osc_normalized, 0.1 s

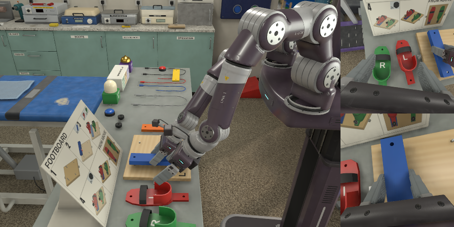R 559 104 861, 58 4 -81, 7 -100 0, 51. L 486 334 1003, 60 -16 -78, -26 -97 0, 94. Base. Camera 405 993 1571, 9 -87 -49, -99 -10 0

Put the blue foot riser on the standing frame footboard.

[0.000, -0.001, -0.017, 0.000, 0.000, 0.000, 0.12, 0.000, 0.000, 0.000, 0.000, 0.000, 0.000, -1.00, 0.000, 0.000, 0.000]
